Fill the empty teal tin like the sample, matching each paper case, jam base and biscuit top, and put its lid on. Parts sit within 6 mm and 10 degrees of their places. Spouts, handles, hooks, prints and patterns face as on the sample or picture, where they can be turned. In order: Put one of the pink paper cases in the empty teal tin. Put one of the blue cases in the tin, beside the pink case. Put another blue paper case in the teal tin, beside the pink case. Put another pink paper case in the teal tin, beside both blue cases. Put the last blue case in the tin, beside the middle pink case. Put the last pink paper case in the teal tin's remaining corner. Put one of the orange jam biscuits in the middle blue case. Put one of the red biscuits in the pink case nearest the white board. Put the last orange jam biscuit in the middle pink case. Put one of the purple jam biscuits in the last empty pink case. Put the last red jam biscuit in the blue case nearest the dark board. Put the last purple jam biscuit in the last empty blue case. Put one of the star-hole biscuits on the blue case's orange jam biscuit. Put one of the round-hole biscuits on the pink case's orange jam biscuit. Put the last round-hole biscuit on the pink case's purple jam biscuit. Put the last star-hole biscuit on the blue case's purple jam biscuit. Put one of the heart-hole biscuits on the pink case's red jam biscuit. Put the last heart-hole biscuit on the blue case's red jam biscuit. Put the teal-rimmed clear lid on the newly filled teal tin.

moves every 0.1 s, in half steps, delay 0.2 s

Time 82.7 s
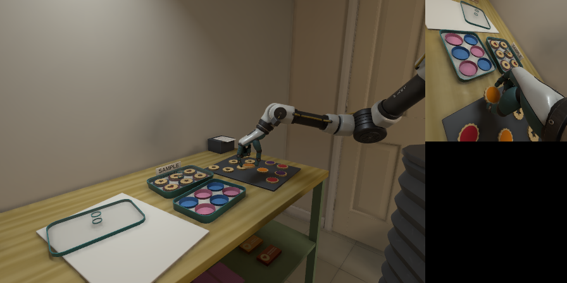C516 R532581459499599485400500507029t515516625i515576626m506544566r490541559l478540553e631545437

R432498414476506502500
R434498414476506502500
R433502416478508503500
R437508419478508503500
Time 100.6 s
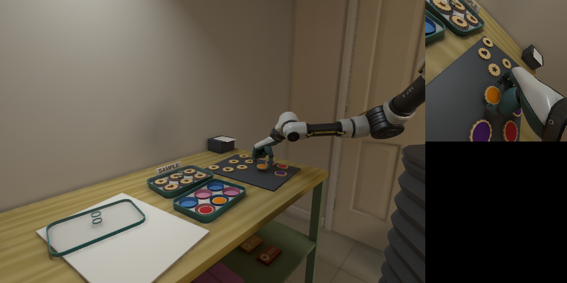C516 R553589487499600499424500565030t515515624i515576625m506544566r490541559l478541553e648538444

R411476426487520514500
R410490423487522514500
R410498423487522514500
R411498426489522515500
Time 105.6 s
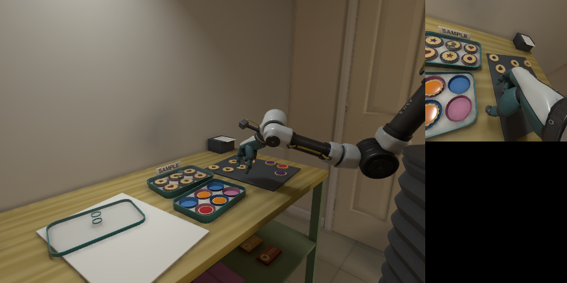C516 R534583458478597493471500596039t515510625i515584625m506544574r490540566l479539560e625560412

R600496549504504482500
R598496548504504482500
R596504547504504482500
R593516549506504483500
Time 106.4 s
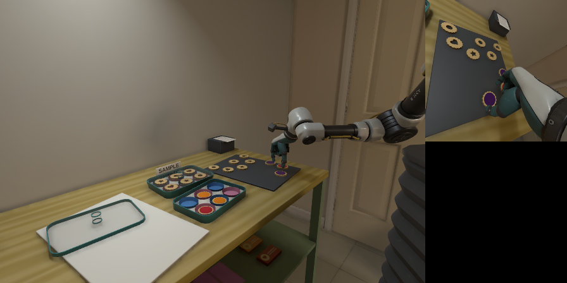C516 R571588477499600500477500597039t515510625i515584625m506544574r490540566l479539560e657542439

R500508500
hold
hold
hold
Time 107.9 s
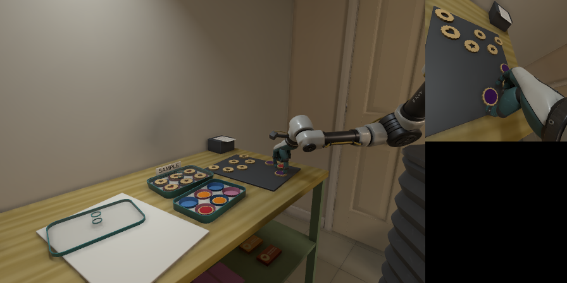C516 R572595478500600500477500597039t515510625i515584625m506544574r490540566l479539560e657546435

R499510497
R499504497
hold
hold
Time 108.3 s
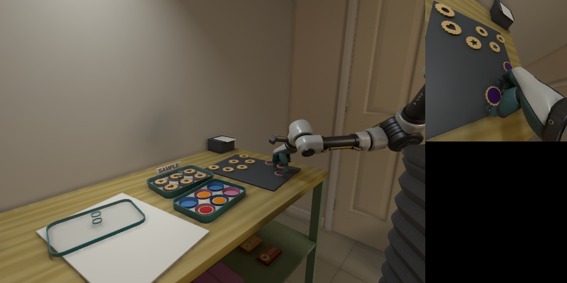C516 R572598478500600500477500597039t515510625i515584625m506544574r490540566l479539560e656548432

Rt500511500i500489500
Rt500503500i500496500r500500499
R501502498t501506500i501494500m500500497r500500497l500500497
Rt501506499i501494499
Rm500500497r500500497
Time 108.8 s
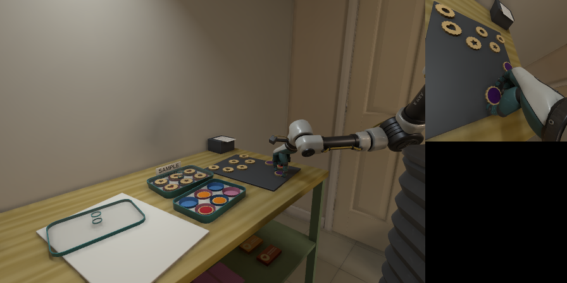C516 R572598478500600500477500597032t515514625i515579625m506544574r490540566l479539559e656548432

Rt500506499m500500497r500500497l501501498
hold
Rt500506500i500495500m500500497r500501498l500501498
hold
Ri500494500m500500497r500501498l500500498
hold
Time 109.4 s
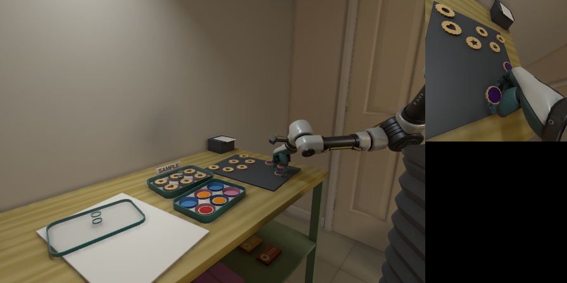C516 R572598478500600500477500597029t515516624i515577625m506544568r490540561l479540555e656548432

hold
R501484498
R499462497
R487434489499502502500
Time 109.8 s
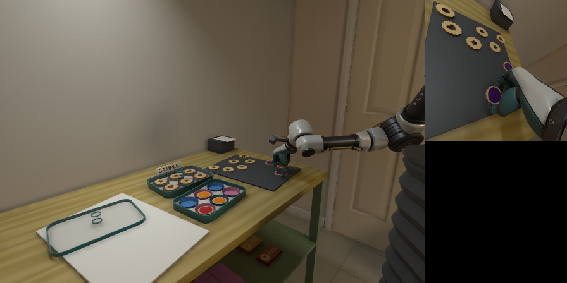C516 R572598478500600500477500597029t515516625i515577625m506544566r490541559l479540553e657548433

R470420477500504506500
R445432458497504514500
R424454443495504520500
R412476434495506521500
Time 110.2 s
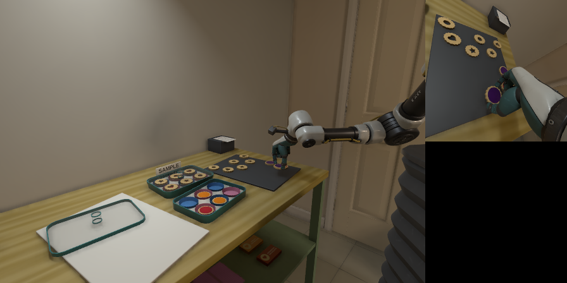C516 R568585475496600500479499598029t515516625i515576625m506544566r490541559l479540553e653546436

R407488431496506524500
R408498429496506524500
R409500431496506524500
R409500431496506524500
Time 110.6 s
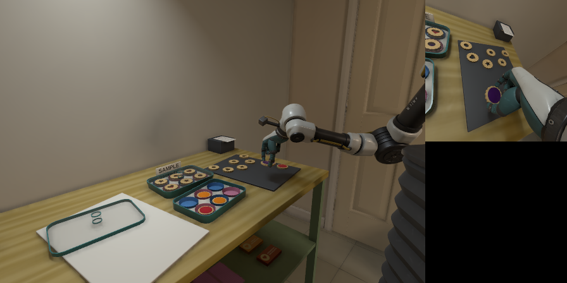C516 R549581461480598497483500598029t515516625i515576625m506544566r490541559l479540553e636560417

R409500431498508525500
R413506433498508525500
R417512434499506523500
R437524449499504516500
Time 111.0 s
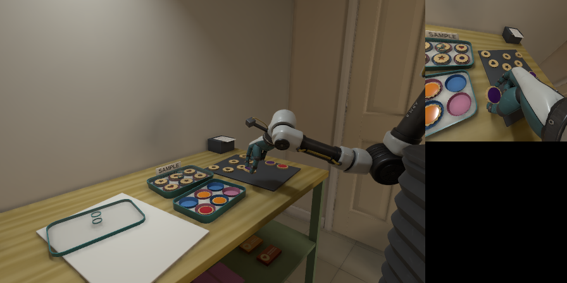C516 R530581448464593496488500599029t515516625i515576625m506544566r490541559l479540553e621564397

R458530467498502512500
R482524485
R496510494
hold
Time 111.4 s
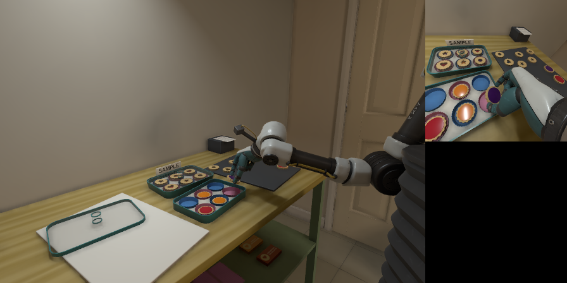C516 R517587438454589495490500600029t515516625i515576625m506544566r490541559l479540553e615564388

hold
hold
hold
hold
R503498499
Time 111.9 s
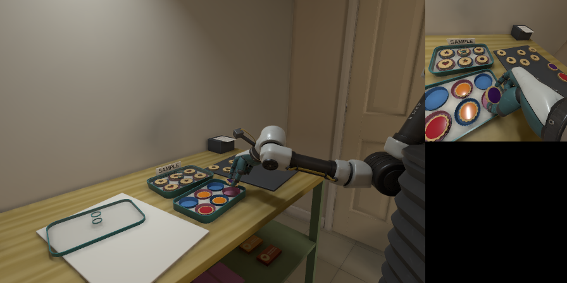C516 R517588438454589495490500600029t515516625i515576625m506544566r490541559l479540553e616564388

hold
R503496499
hold
Rt500507499i501494499r500501499
hold
R501498498
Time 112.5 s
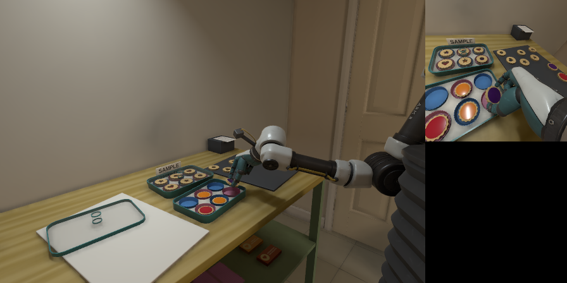C516 R517588438454589495490500600029t515516625i515576625m506544566r490541559l479540553e616564388

R503508499
R503518499
R503524499
R503524499501500503500
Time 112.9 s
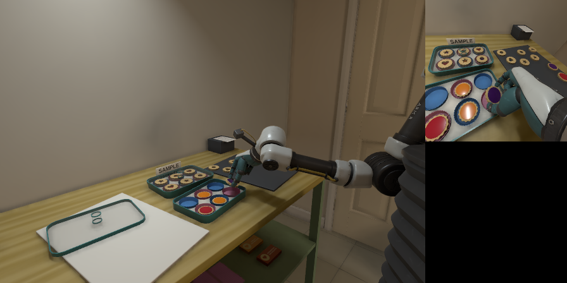C516 R517589438454589495490500600028t515517624i515577625m506544566r490542558l479540553e617564388

R503522499
R501514498
R501504498
hold
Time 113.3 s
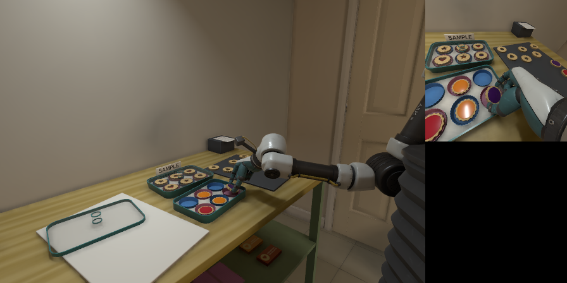C516 R518595439453588496490500600028t515517624i515577625m506544566r490542558l479540553e618565388

hold
Rt500503500i500497500
R501492498t501500500i500499500
R501478498t500498500i500502500
R502462501t500496500i500504500
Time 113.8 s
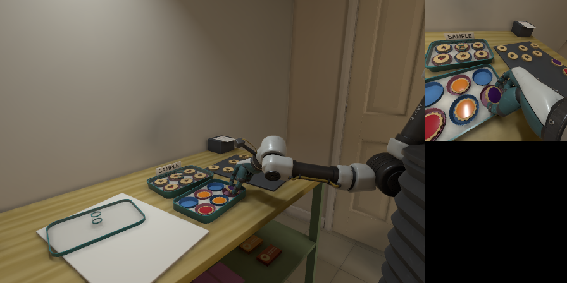C516 R518595439453588496490500600029t515516625i515577625m506544566r490542558l479540553e618565388

R513450511501502496500t500493500i500507500m500500502r500500502l500500502
R530446525501502492500t500494500m500500505r500498503l500498503
R552456545500502487500t500497500i500503500m500500506r500497504l501498503
R569470564501504484500m500500505r500498503l501499503
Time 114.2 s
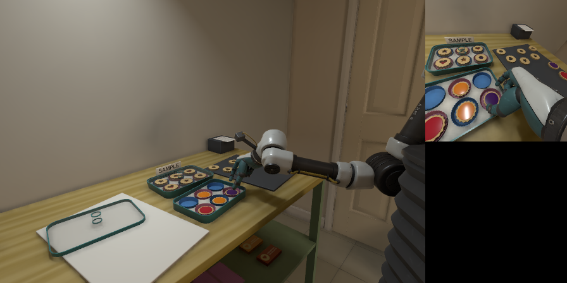C516 R519588440454589496491499600037t515511625i515582625m506544567r490542559l478540554e618564391

R577484572501506484500m500500504r500500502
R579490573502506482500r500500502
R579494571500504481500r500500502l500500502
R579494573500504481500
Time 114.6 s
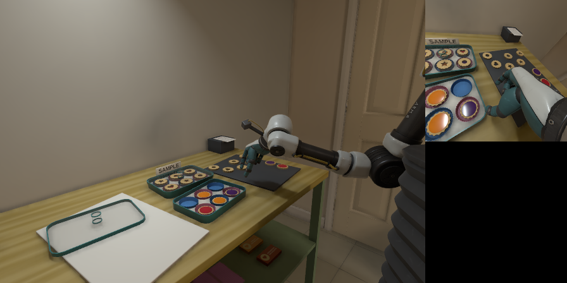C516 R534583454464593498494500600039t515509625i515584625m506543573r490540563l479539557e627563406

R581496574502504482500r500501501
R579496573502506482500r500501501
R579496573500506481500
R578496575500506481500
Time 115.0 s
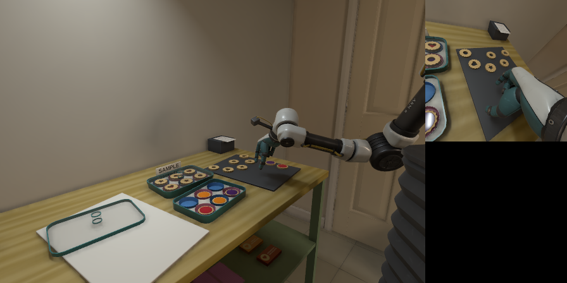C516 R551583469476597500497500600039t515509625i515584625m506543574r491540565l479538559e640555425

R576496574500504481500
R577500572500504481500
R576510570499504483500
R569522565501504485500
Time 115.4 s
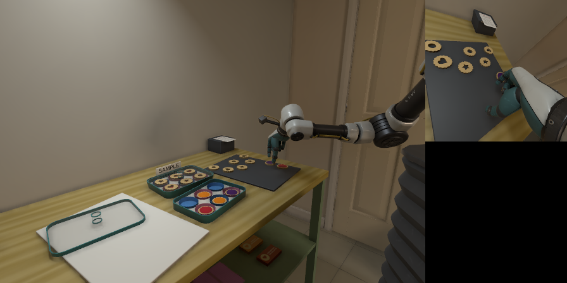C516 R567583485489599500500500600039t515509625i515584625m506543574r491540566l479539559e653539443

R548532546502504488500
R528538524501502492500
R510530508
R502512501
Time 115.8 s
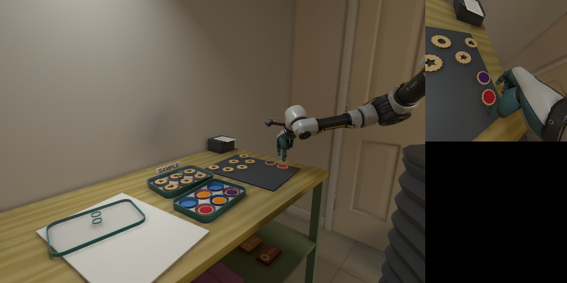C516 R580589497499600500503500600039t515509625i515584625m506543574r491540566l479539559e657532447

R501502498
hold
hold
R498506499
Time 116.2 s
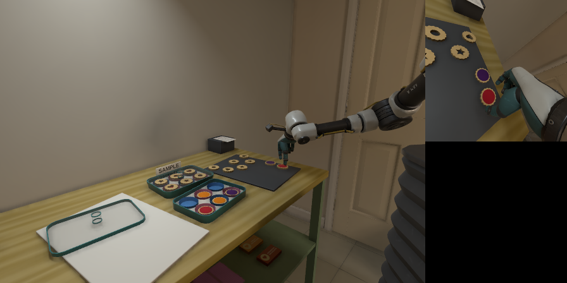C516 R581592498500600500503500600039t515509625i515584625m506543574r491540566l479539559e657534446

R496516499500502500500
R497522497
R497524497
R499518497
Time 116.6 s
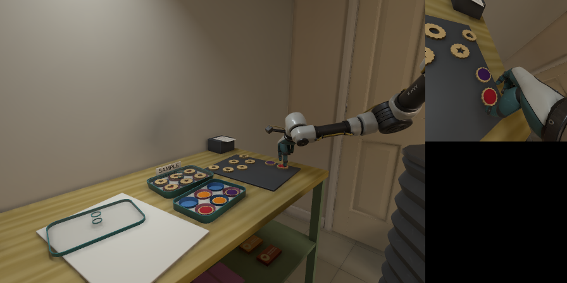C516 R581595498500600500504500600039t515509625i515584625m506543574r491540566l479539559e656538443

R499512497
hold
hold
Rt500505500i500494500
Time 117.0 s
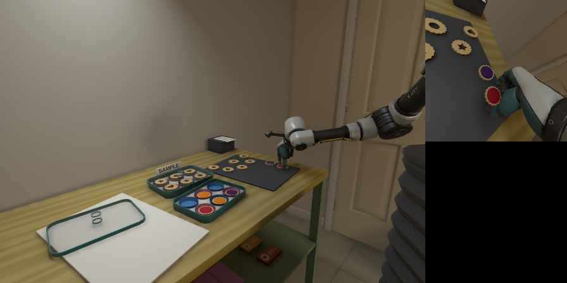C516 R580598498500600500504500600039t515509625i515584625m506543574r491540566l479539559e654540441

Rt500501500i500498500
Rt500506500i500494500m500500498r500500499l500501499
Rt501506500i501494500m500500497r500500497l500500498
Rm500500497l501500497
Rt501506499i501494499m500500497r500500497l501500497
Rt500506499i500494499m500500497r499500497
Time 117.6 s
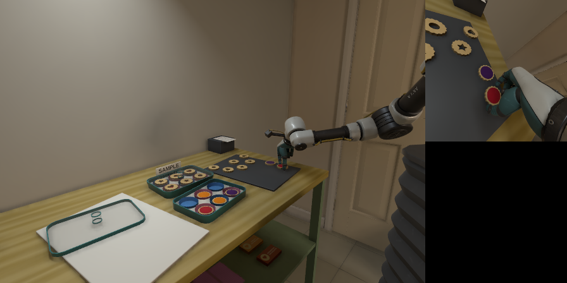C516 R580598498500600500504500600032t515514625i515578625m506544571r491540563l479539557e654540441

hold
Rt500506500m500500497r500501498l500501498
hold
hold
R501502498t500506500i500494500m500501499r499501499l500501499
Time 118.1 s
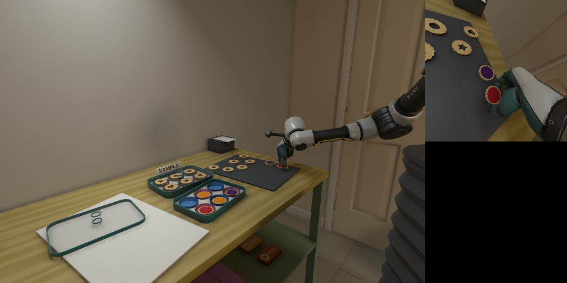C516 R580598498500600500504500600029t515516624i515576625m506544567r490541560l479540554e654540441

hold
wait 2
R501484496
R499462496500500500500
R487434489501498503500
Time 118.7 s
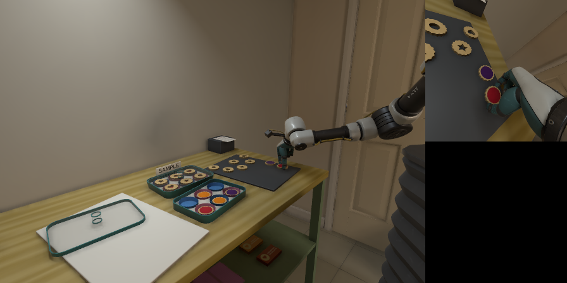C516 R580597498500600500504500600030t515516625i514576625m506545566r490542559l478541553e655540442

R470422477501498504500
R443430462501498509500
R421452448499496515500
R407474439499496516500
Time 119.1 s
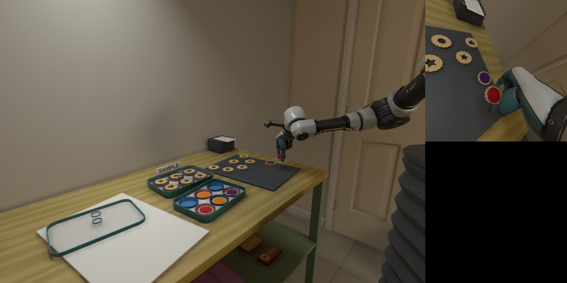C516 R574584494496600501503499600030t515516625i514576625m506545566r490542559l478541553e654534446

R403488438501496517500
R403498438501494517500
R403500438500494519500
R407498439500496519500
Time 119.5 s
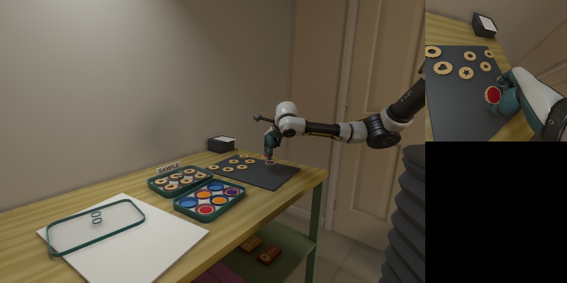C516 R554581482484599500499500600030t515516625i514576625m506545566r490542559l478541553e638550432

R405498438500496519500
R405498438500494519500
R407498439500494519500
R405498436500496519500
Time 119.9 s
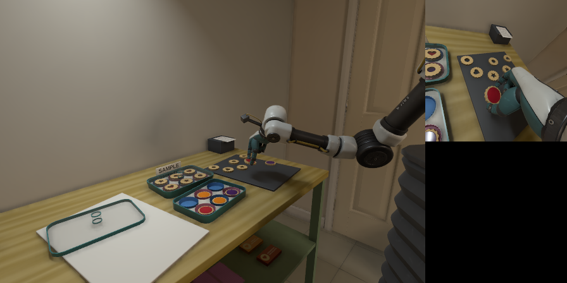C516 R534581469471596499496500600030t515516625i514576625m506545566r490542559l478541553e622557416

R407500437500496519500
R409504439500496519500
R414512443499496516500t499507499i501494499
R433522454500496513500
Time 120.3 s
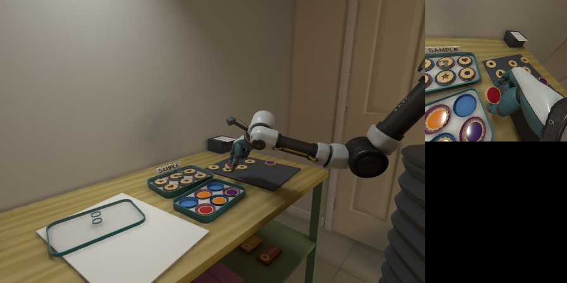C516 R514582457459591497493500600030t515516625i514576625m506545566r490542559l478541553e608558403

R458528469499498510500
R482522485
R497510497
R503502499
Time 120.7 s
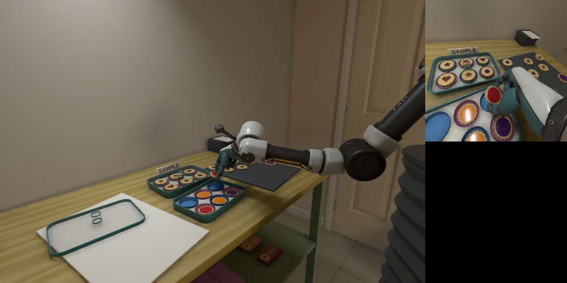C516 R503587450453588496491500600029t514516625i515576625m506545566r490542559l478541553e602557397

hold
hold
hold
R503506499502498501500
R506518500502496501500
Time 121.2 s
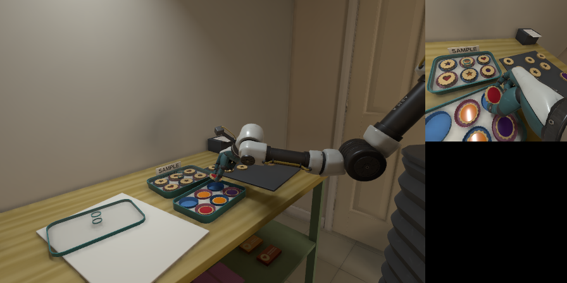C516 R503588450453588496491500600029t514516625i515576625m506545566r490542559l478541553e602557397

R506526500500496500500
R505526497500496500500t501506499
R503520497
R503512497
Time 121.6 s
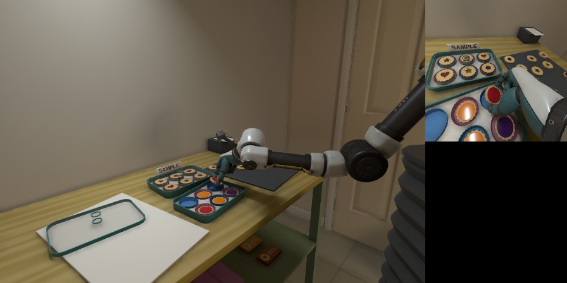C516 R504593450453588495488500599029t514516624i515576625m506545566r490542559l478541553e604557397

hold
hold
R501496498
hold
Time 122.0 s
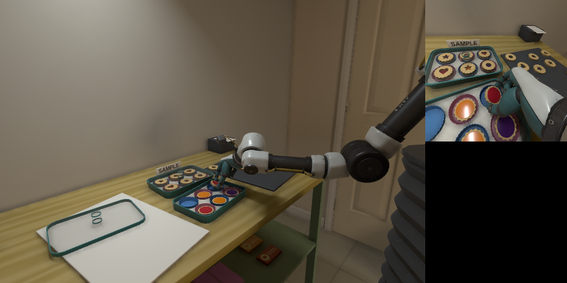C516 R504595450453588495488500599029t514516624i515576625m506545566r490542559l478541553e604558397

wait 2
Rt501503500i501497500
Rt501500500i500499500
Rt500498500i500502500
Rt500496500i500504500
Rt500494500i500508500m500500502r500500502l500500501
Rt500495500i500506500m500499505r500499504l501498503
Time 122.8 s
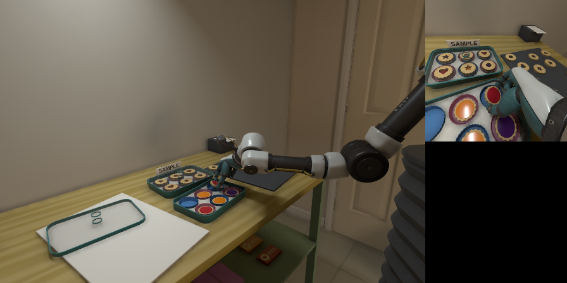C516 R504595450453588495488500599033t515514624i515578625m506545566r490542559l478541553e604558397

Rt500498500m500500505r500499505
Rm500499505r500499504l500500502
R503486499l500500502
R503470499m500500502r500500502
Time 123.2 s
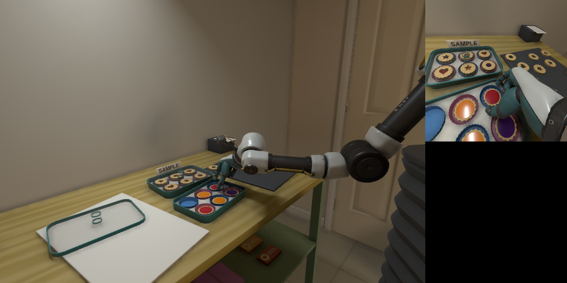C516 R504595450453588495488500599039t515509624i515584625m506544572r490540564l479539556e604558397

R509454505501500498500m500500501l501499502
R523444518500498494500m500500501l500500502
R544448538501498490500
R565462558503496486500l500500501
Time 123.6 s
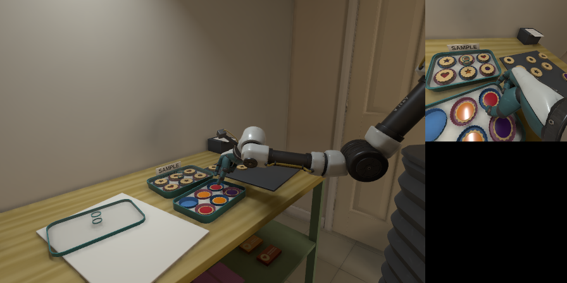C516 R506587452455589495488500599039t515510624i515584625m506543574r490540566l479539559e605557399

R577478571503496484500
R582488574501496484500
R582492574502496482500
R582494574504496482500
